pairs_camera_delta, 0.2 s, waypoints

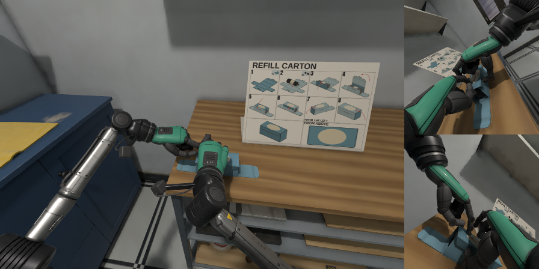R 19 69 522, 10 22 97, 8 -97 21, 34, tips 15 13 110, 15 80 111, 6 44 74, -10 40 66, -21 39 60. L -44 74 543, 39 70 60, -91 39 14, 0, tips 33 -78 95, 27 -106 122, 6 -41 64, -10 -38 59, -22 -37 55. Base. Camera 427, -2 -79 -61

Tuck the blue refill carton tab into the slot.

R: position x=-1 y=-4 z=-1 rotation rx=+0.1 ry=-0.1 rz=+0.1 grip=-15 thumb thumb_x=+0 thumb_y=+4 thumb_z=-1 index index_x=+0 index_y=+0 index_z=+0 middle middle_x=+0 middle_y=+0 middle_z=+0 ring ring_x=+0 ring_y=+0 ring_z=+0 little little_x=+0 little_y=+0 little_z=+0 | L: position x=+0 y=+6 z=+5 rotation rx=-0.2 ry=-0.8 rz=+1.3 thumb thumb_x=+0 thumb_y=-1 thumb_z=-1 index index_x=+1 index_y=+11 index_z=+3 middle middle_x=+0 middle_y=+0 middle_z=+0 ring ring_x=+0 ring_y=+0 ring_z=+0 little little_x=+0 little_y=+0 little_z=+0 | base forward=+0 left=+0 turn_left=+0.0
